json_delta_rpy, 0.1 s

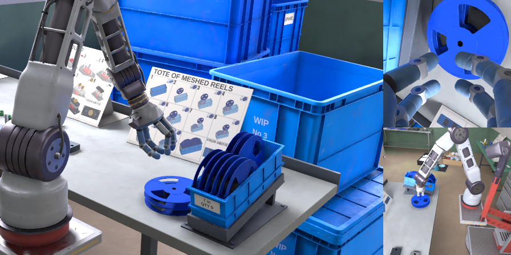R 750 -16 159, 21 -47 -86, -23 83 -51, 18, tips 18 -17 147, 18 17 147, -18 17 147, -18 -17 147. Base. Camera -471 -952 802, 77 53 -35, 59 -80 8

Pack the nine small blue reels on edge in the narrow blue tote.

{"arm": {"position": {"x": -3.5, "y": 10.2, "z": -13.7}, "rotation": {"roll": -4.0, "pitch": -0.5, "yaw": 0.4}}}
